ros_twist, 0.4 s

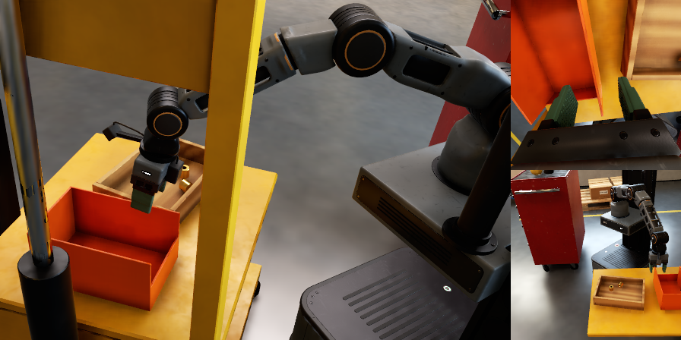R 360 558 149, 13 12 -98, 70 -71 1, 60. Camera -367 872 757, 66 -51 -56, -54 -83 12

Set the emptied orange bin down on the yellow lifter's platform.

twist: {linear: {x: -0.015, y: -0.014, z: 0.123}, angular: {x: 0.00, y: 0.00, z: 0.00}}
gripper: {position: 0.094}
